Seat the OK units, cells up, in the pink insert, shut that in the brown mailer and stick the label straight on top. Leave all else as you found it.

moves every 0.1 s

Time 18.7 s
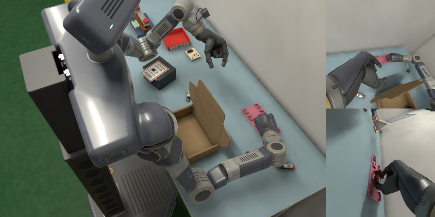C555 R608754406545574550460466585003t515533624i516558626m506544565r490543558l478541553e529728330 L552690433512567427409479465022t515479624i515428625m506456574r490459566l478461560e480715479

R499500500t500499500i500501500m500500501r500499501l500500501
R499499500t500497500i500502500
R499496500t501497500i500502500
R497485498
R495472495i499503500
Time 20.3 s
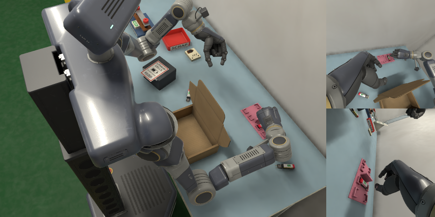C555 R607740404544574550461466585010t515529624i515565625m507543574r490540566l478539560e529728328 L550692437512570430409479464022t515479624i515428625m506456574r490460566l478461560e479715480

L488511541510500503500
L486513548511500503500
L485514550512500503500
L485514549512500503500e476493518
L486514549512500504500e473489521
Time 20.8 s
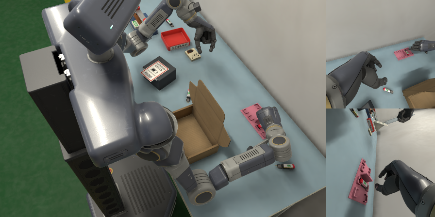C555 R607740404544574550460466585010t515529624i515565625m507543574r490540566l478539560e529728328 L543700464507584446410482460022t515479624i515428625m506456574r490460566l478461560e469714487

L486515550512500504500e476491515
L486514549513500503500e480495509
L486514548513500503500e482496507
L486514548512500503500e483496506
L486515549512500503500e484496505
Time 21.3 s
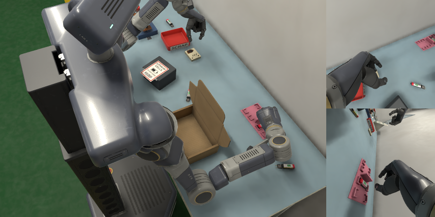C555 R607740404544574550460466585010t515529624i515565625m507543574r490540566l478539560e529728328 L536708492501594466411485457022t515479624i515428625m506456574r490460566l478461560e457711492

L486515549512500503500e485496505
L486514548512500504500
L486514548513500504500
L486515548513500503500
L486515548512500503500
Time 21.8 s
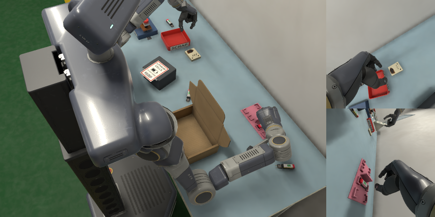C555 R607740404544574550460466585010t515529624i515565625m507543574r490540566l478539560e530728328 L528717520494599488412489454022t515479624i515427625m506456574r490460566l478461560e449709494

L486515548512500503500
L487515549513500503500
L487515548513500503500
L486515548513500503500
L486515548512500503500
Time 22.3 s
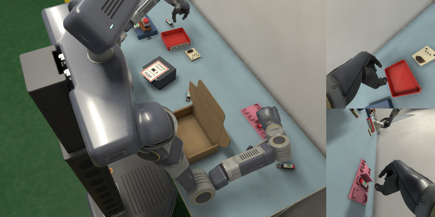C555 R607740405544574550460466585010t515529624i515565625m507543574r490540566l478539560e530728328 L520726548488599510412494452022t515479624i515427625m506456574r490460566l478461560e445708495

L486515548512500503500
L487515547513500503500
L487517545512500503500e498496502
L488520542511500502500e500496502
L491526530508500501500e501502498
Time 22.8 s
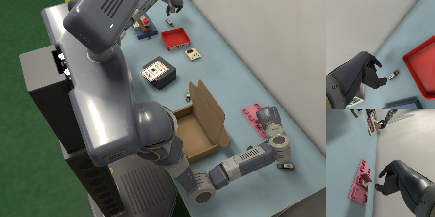C555 R607740405544574550460466585010t515529624i515565625m507543574r490540566l478539560e529728328 L513736574482594530412499452022t515479624i515427625m506456574r490460566l478461560e444706496

L495532515505500500500
L498530506
R500499499 L499524501
L500514499
L500506499
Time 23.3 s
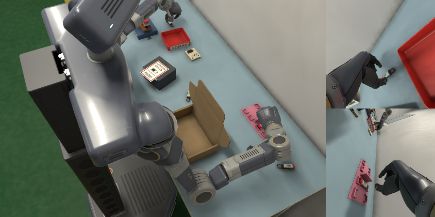C555 R607740405544574550460466585010t515529624i515565625m507543574r490540566l478539560e530728328 L512749577482593533412500452022t515479624i515427625m506456574r490460566l478461560e445710493

L500501499
hold
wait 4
L500498498
hold
hold
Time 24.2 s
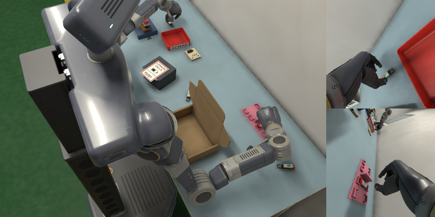C555 R607740405544574550460466585010t515529624i515565625m507543574r490540566l478539560e530728328 L513749577482593533412500452022t515479624i515427625m506456574r490460566l478461560e445710493

hold
L496506501500498501500t500495500i500504500
L493513504500497501500
L493515504t500495500i500505500
L495512504t500496500i500505500
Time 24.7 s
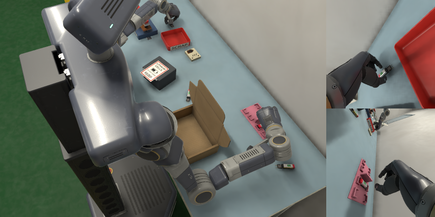C555 R607740405544574550460466585010t515529624i515565625m507543574r490540566l478539560e530728328 L510754578481593532414499450015t515474624i515431625m506456574r490460566l478461560e446711493

L497506502t500496500i500505500
Lt500496500i500505500
Lt500496500i500505500
Lt500496500i501505500
L500499499t500496500i501505500
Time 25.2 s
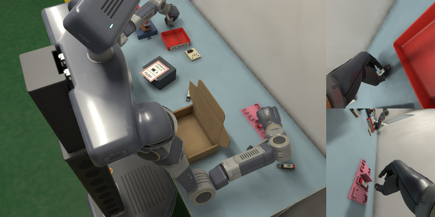C555 R607740405544574550460466585010t515529624i515565625m507543574r490540566l478539560e530728328 L510756579481593532414500450005t515468624i516439626m506456574r490460566l478461560e446711492

Lt500496500i501505500
Lt499500500i500503500
L499497498t500496498i500505498m500500499r500500499l500500499
L500483498t501491497i501509497m500500497r500500497l501500497
L500468497t501489497i501509497
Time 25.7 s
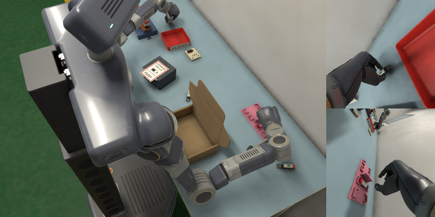C555 R607740405544574550460466585010t515529624i515565625m507543574r490540566l478539560e530728328 L510753579481593532414499450003t515467624i516442625m506456573r490459565l479461559e446711493

L501463497t501494498i501505498m500500497r500500497l501499497e496489508
L501468496t501495499i501504499m500500497r500500497
L500481497m500500497r500500497l500500498
Lt500495499m500500497l500500498
Lr500499498
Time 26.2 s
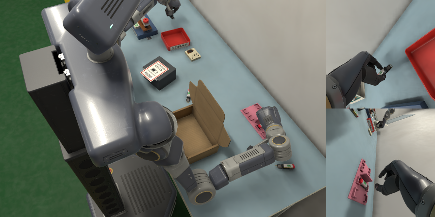C555 R607740405544574550460466585010t515529624i515565625m507543574r490540566l478539560e530728328 L510741578481593532414499450003t515467624i516441626m506456568r490460560l479460555e444707495

hold
R499498497 L501498497
R500492485497504499500 L507497484499504499500
R502484471494509499500 L515497470499508498500
R503478460491512498500 L520497459498511497500
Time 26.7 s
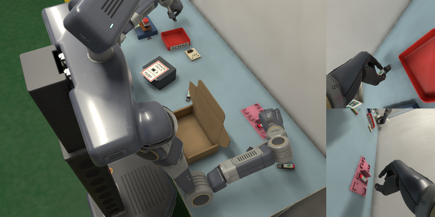C555 R608735396549576542468472590010t515529624i515565625m507543574r490540566l478539560e528728326 L515740570485593533410501457003t515467624i516441626m506456567r491459559l479460554e443710493

R503476455490514498500 L523496453498513497500e496512490
R503475453489515498500 L525496451498514497500t501495499i500506498e497510491
R504475453489515498500 L525496451497514497500t501494498m500500499l500499499
R504475454489515498500e504493484 L525496451497514497500t501495499m500500498r499499499
R504475456490514498500 L525496451497514497500t501493498i501506498
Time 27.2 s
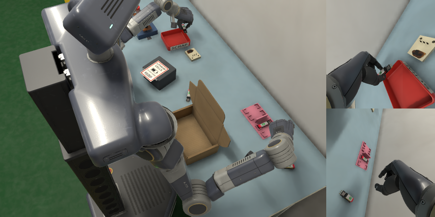C555 R610722370560579510494492599010t515529624i515565625m507543574r490540566l478539560e526727319 L530738543499595531402505481003t515467624i516441626m506456566r490458559l479459553e442716488

R503479462491511499500 L525496452498514497500t501495498i501505498
R502485472493509499500 L525496451497514497500t501495499i501504499
R501492485 L525496452497514497500m500500501e507503497
L524496452497514497500t500495499e507502499
L524496452498514497500r500500501l500500501e510502498
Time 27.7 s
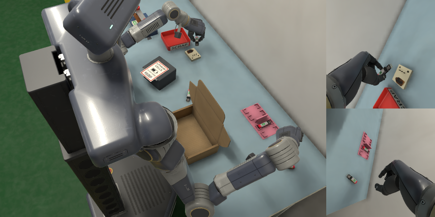C555 R611717359561579497504500600010t515529624i515565625m507543574r490540566l478539560e529725315 L543736519510596526401509505003t516467624i516441626m507456566r490458559l478459553e446719485

R499500500500500500500 L525497452498514497500e512502498
L525497452497514497500
L525497453497514497500
L525497453497514497500
L525497453497514497500
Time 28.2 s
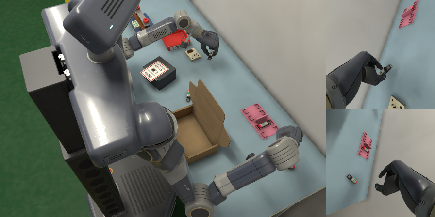C555 R611717359561579497504500600010t515529624i515565625m507543574r490540566l478539560e529725315 L559735490522596516407516533003t515467624i516441626m507456567r490458560l478459554e453720484

L526498453498514497500
L526499454498514496500e521495502
L527500454497514496500
L527501454497514497500i501506498
L527501454498514497500t501496499i500505498
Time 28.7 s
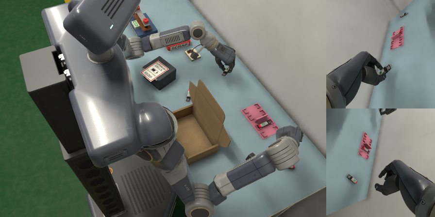C555 R611717359561579497504500600010t515529624i515565625m507543574r490540566l478539560e529725315 L575735465530595505420522555003t515467624i516441626m507456567r490458560l478459554e466718484

L528502455498514496500t501495499i500506498
L528502455497514496500
L528502455497514497500t501493498i501506498m500500499r500500499l501500499e533489493
L528502455497514497500t501492498i501507498r500500498e534488490
L528502455498514496500t501491497i502508497m500499498r500499497l500500498e535488485
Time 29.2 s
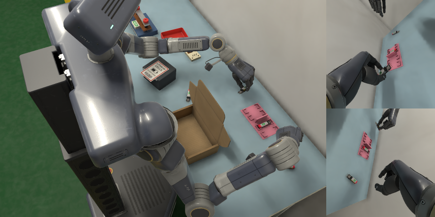C555 R612717359561579497504500600010t515529624i515565625m507543574r490540566l478539560e529725315 L589737442534594493436529572003t516467624i516441625m507456566r490458559l478459553e483713480

L527503455498514496500t501490497i502510497m500499498e535488481
L526505457498513497500t501489497m500499498l500499498
L521513467498509497500i501511497
L515522479498506498500i501511496m500500499r500500499
L508525491t501490497
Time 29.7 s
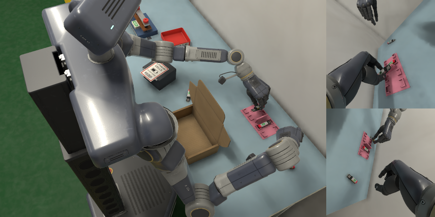C555 R612717359561579497504500600010t515529624i515565625m507543574r490540566l478539560e528725315 L603744421535592482454534582003t516466624i516442625m507455563r490457556l478458551e499708468

L504522497t500493498i501507498
L501514500t500494498i501506498
L499506500t500496499i501504499m500501501r500500501l501501501
Lm500501502r500501502l501501502
Lm500501503r500501502
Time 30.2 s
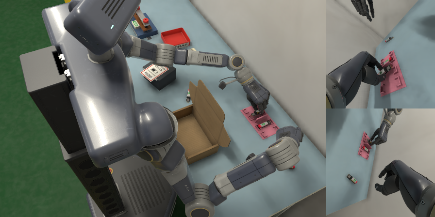C555 R612717359561579498504500600010t515529624i515565625m507543574r490540566l478539560e528725315 L604750420536592482454534582003t515467624i516441626m507456564r490458557l478459552e500709464

Lr500500502l500500502
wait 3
L498499501
L498499502
hold
hold
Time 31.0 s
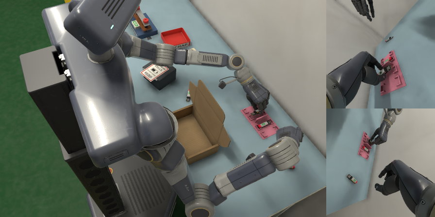C555 R612717359561579498504500600010t515529624i515565625m507543574r490540566l478539560e528725315 L604750421536592482454534582003t515467624i516441626m507456566r490458559l478459554e500710465

hold
L498502500499500499500
L498504500498499498500
L498507500
L499507500499500499500
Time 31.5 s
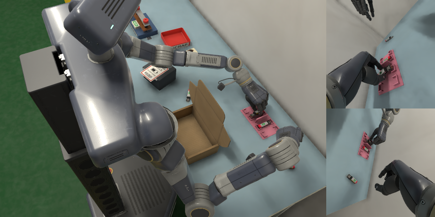C555 R612717359561579498504500600010t515529624i515565625m507543574r490540566l478539560e528725315 L604752421538591481454536581003t515467624i516441626m507456566r490458559l478459554e499711464

L501504501
L502501503
L502500503501500498500
L501500502502500496500
L498502501504500492500
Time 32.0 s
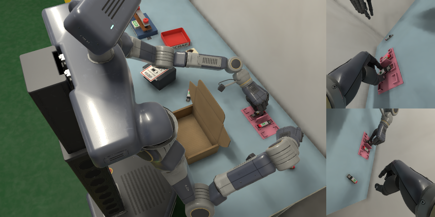C555 R612717359561579498504500600010t515529624i515565625m507543574r490540566l478539560e528725315 L605753422542589482456537582003t515467624i516441626m507456566r490458559l478459554e499711463

L496503500505500490500
L496503500503500493500
Lt502495499i501507498
Lt502494498i501508497m500500499r500500499l501500499
Lt502493498i501509497m500499498r500500498
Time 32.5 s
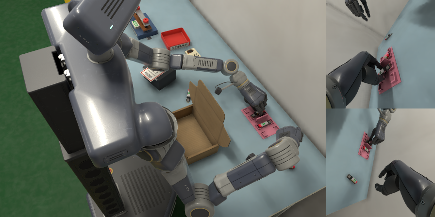C555 R611717359561579498504500600010t515529624i515565625m507543574r490540566l478539560e529725315 L605754422549586485459538583002t515466624i516440626m507456566r490458559l479459553e496715463

Lt502495499i501507498l500500499
L498501500t500498500i500502500m500500501r500500501
Lt500501500i500499500l500500501
L498500500t500503500i500498500l500500501
L498498500t500505500i500497499
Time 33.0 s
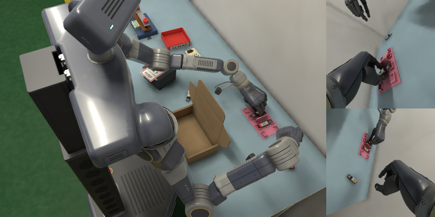C555 R612717359561579498504500600010t515529624i515565625m507543574r490540566l478539560e529725315 L605754422549586485459537583005t515466624i516438626m507456566r490458559l478459553e496715463

L497492501i500497500e500497506
L495484501t501505500e499496509
L495475502t500502500m500500502r500500502l500500502e499495510
L496470501
L497474501i499500499m500500502
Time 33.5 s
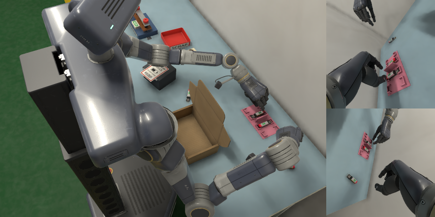C555 R611717359561579498504500600010t515529624i515565625m507543574r490540566l478539560e529725315 L603743422549586485459537583011t515471624i516435626m507456568r490458561l478459555e495713467

L498482500m500500502r500500502l500500502
L498490500
L498495500m499500502r500500502
Lm499500502r500500502l500500501
Lm500500502
Lm500500502r500501501
Lm500500502r500501501l501501501
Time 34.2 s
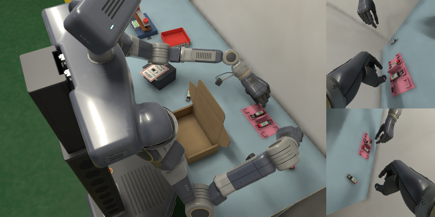C555 R612717359561579498504500600010t515529624i515565625m507543574r490540566l478539560e529725315 L603739422549586485459537583011t515471624i515435625m506456572r490458564l478459558e495712469

R499502501t500496500i500504500 Lm500500502r500502502l501502502
R501515501t500492500i500508500 Lm500500502r500501501
R503531500
R505542500
R506547500
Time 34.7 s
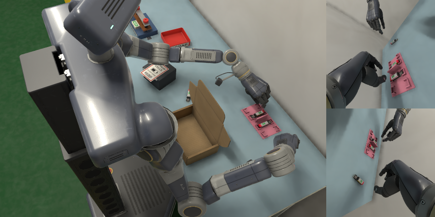C555 R614732359561579498504500600022t515521624i515573625m507543574r490540566l478539560e523729318 L603739422549586485459537583011t515471624i515435625m506456574r490460566l478461560e495712469

R505544500
R503538500
R502530500
R502524500
R501514500
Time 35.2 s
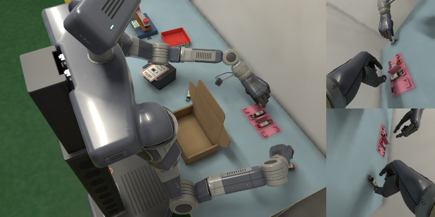C555 R616750359561579497504500600022t515521624i515573626m507543574r490540566l478539560e516733322 L603739422549586485459537583011t515471624i515435625m506456574r490460566l478461560e495712469

R500506501
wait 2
R498499500
hold
R500500500t500504500i500496500
R505504501t500505500i500495500
